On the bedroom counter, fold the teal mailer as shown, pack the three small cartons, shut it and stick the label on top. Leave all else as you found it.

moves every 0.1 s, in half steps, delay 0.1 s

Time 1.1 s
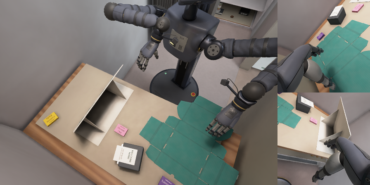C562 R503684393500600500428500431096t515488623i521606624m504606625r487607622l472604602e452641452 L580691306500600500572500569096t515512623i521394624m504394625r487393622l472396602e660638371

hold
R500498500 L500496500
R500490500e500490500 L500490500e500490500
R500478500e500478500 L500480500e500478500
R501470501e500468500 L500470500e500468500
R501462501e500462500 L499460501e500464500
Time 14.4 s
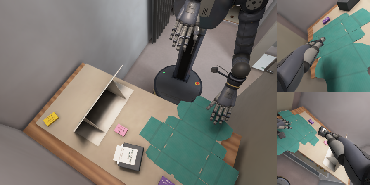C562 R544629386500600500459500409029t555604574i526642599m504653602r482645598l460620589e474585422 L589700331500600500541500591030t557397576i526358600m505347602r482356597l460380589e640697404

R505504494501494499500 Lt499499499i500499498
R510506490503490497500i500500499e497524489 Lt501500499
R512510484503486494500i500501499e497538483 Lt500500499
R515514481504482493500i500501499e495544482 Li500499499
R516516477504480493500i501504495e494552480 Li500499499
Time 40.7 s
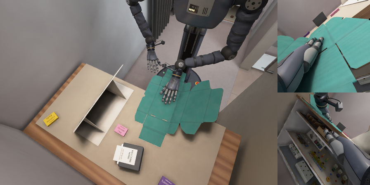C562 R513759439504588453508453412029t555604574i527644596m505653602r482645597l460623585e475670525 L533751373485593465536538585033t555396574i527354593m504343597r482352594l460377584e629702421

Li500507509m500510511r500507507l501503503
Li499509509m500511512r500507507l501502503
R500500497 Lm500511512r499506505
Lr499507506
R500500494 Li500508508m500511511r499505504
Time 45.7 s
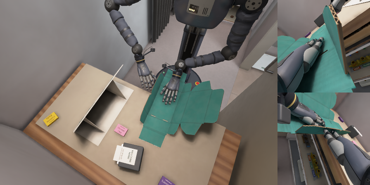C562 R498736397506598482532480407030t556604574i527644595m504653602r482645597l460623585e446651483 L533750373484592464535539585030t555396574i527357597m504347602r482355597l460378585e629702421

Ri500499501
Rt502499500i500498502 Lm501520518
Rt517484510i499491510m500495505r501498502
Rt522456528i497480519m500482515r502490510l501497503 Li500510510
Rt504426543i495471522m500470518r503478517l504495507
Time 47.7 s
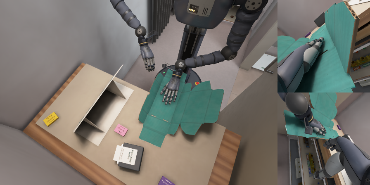C562 R503718417497597476544480412088t515495624i521598625m504598625r487599622l472598606e445637500 L533750373484592464535539585030t555396574i527357597m504346602r482355597l460378585e629703421

R505464472509484508500 Li500511510
R506462467510484507500 Li501509508
R509458464512482508500 Lm501520517
R511452461513480509500
R511448456513478512500 Lm501520517
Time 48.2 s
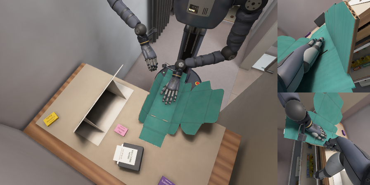C562 R505707409492598484558492419088t515495624i521598625m504598625r487599622l472598606e442635489 L533750373484592464535539585030t555396574i527357597m504346602r482355598l460378585e629703421

R512444451515476514500 Lr502505505
R512440446516474512500 Li500509509
R513436441516472512500e502466401
R513446439516472512500e508468401
R508464436516472509500
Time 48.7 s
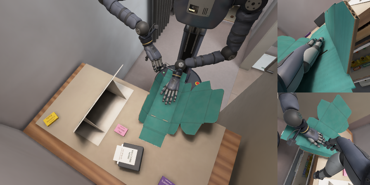C562 R508690396482598494576510436088t515495624i521598625m504598625r487599622l472598606e442629465 L533750373485592464535539585030t555396574i527357597m504346602r482355597l460378585e629703421

R500490429513470507500 Lm501521517
R492520424510468501500
R486544418508468497500
R480556416508468497500
R480558416507468496500 Lm501522518
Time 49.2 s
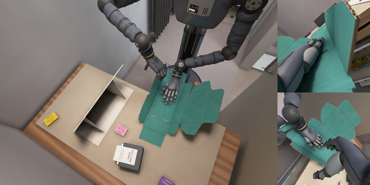C562 R507693376480598499591518463088t515495624i521598625m504598625r487599622l472598606e449632444 L533750373485592464535539585030t555396574i527357597m504347602r482355597l460378585e629702421

R481560417507468496500
R483560419506470497500
R483560421504472498500 Lm501522519r502505506
R485564434504476498500e564528434
R488572454503484497500
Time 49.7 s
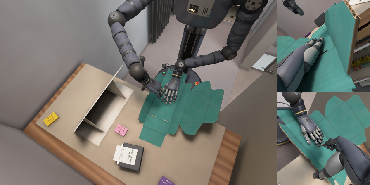C562 R503709355484599501598516492088t515495624i521598625m504598625r487599622l472598606e465642424 L533750373485592464535539585030t555396574i527357597m504347602r482355597l460378585e629702421

R493576472501492501500 Li501509509m501522519
R499574486499496507500 Lr502505505
R511556491498500514500 Li500508509
R525528488499500524500
R533508485500500527500
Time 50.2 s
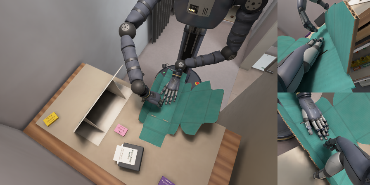C562 R504726350477597501597523497088t515494624i521598625m504598625r487599622l472598606e475648417 L533750373485592464535539585030t555396574i527357597m504346602r482355597l460378585e629702421

R529512486501500523500 Li501507508
R518520492501500514500t499504501 Lr502505506
R507526496500500506500t499507502 Li501508508
R503530497t499510502
Rt498513503 Li501508508r502505505
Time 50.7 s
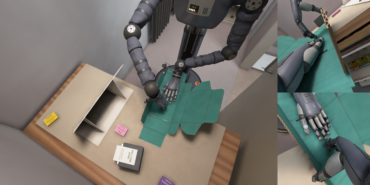C562 R509728348462592500592538497096t517486622i521598625m504598625r487599622l472598606e480647413 L533750373485592464535539585030t555396574i527356597m504346602r482355597l460378585e629702421

Rt497517503 Li501507507r502504505
Rt497518504
Rt496520504 Lr502505505
Rt496521504 Li501508508r502508508
R504522498503498497500t496523504e506504497 L504522507m501523519
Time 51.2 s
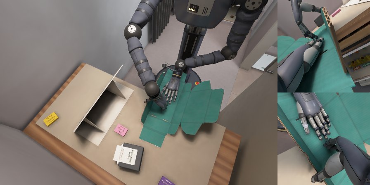C562 R508728348461592500592539497096t517486622i521598625m504598625r487599622l472598606e480647413 L533750373485592464535539585030t555396574i527356597m504346601r482355597l460378585e629702421

R506522500503498503500t496525504 L506498511r502505505
R510518498503500506500t497527504 L511474518i501507507
R508516500503500511500t498526503 L512456528r502502501e517498502
R506516500502500515500t500524503 L514442535i500497497m502518512r499497496e519498506
R506516503502500515500t502521503i499499501 L517434538i499493493m501508505r498495495e515498514
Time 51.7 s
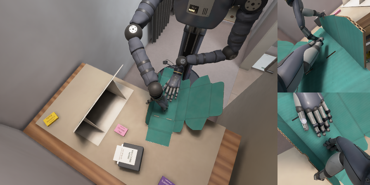C562 R510727347453588501588547498086t511497624i522599625m504598625r487599622l472598606e483644410 L536741378487594469536533587016t555396574i528364605m505366619r484360602l460378585e633703423

R503516503500500511500t503517502i499499501 L517432538i499493493m500487491r498496497e512500517
R497518503t504512501 L514434535m499481486r499498498e508500518
Rt504504500 L511436532m499483487e503500517
Rt503499500i499504499 L511442529m499490491
Rt503495500 L508458521m500493493
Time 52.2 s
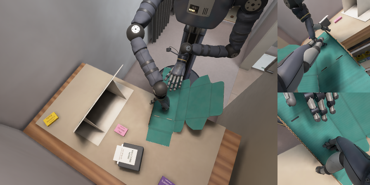C562 R511727347449586501586551498069t514512626i521595626m504598625r487599622l472598606e484644409 L540723388488595471537531587027t555396574i527357597m504352608r482356598l460378585e635703428

Rt502492500i499505499 L503482508
Rt501491500i499506499
Rt501492499
Rt500494499i499507498
Rt500495499i499508498
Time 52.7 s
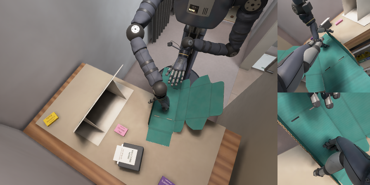C562 R511727347450586501586550498082t517499625i521595626m504598625r487599622l472598606e484644410 L541719390488595471537531587030t555396574i527357597m504347602r482355597l460378585e634703428

Rt499497499
Rt499498499i500508498 L498504496
Ri500509498
Rt498500500m500501501
Ri500510498
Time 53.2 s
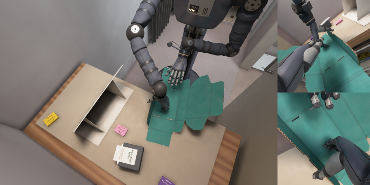C562 R511727347450586501586550498088t516494624i521596626m504598625r487599622l472598606e484644410 L541719390488595471537531587030t555396574i527357597m504347602r482355597l460378585e635703428

hold
Rt499502500
Ri500511497 Lt509506503i499504504m500502501
Rt499503500 Lt522529519i498511511m500511510r501505505l501501502
Lt517559537i496526521m500525517r503515513l503503504
Rt499502501i500512497 Lt485584546i496527520m500536519r504524519l507509511
Lt446588534i497525516m500530512r504527518l509513513
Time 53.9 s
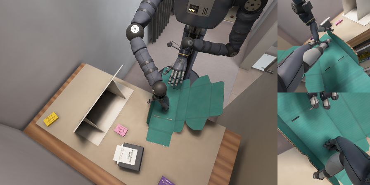C562 R511727347450586500586550498087t515495624i521596626m504598625r487599622l472598606e484644410 L541719390488595471537531587050t577434600i524374613m504365616r484365606l462379588e635703428

Lt448561515m500521506r502521511l509515513
Ri500512496m499501500 Lt464531500i499508503m500511502r501514505l505509507
Rt499503500 Lt486513497r501507502l502505504
Ri500512496 Lt492506498
Ll501501501
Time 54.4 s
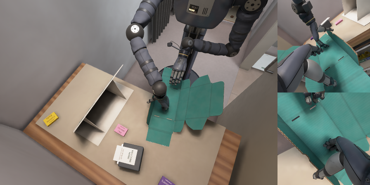C562 R511727347449586500586551498088t515495624i521597625m504598625r487599622l472598606e484644410 L541719390488595471537531587096t519511624i521394624m505393625r487392621l471395602e635703428

Lr500501500
hold
Ri501512498m499500501 Le502498466
Le500492429
Ri501513497 Le498488417
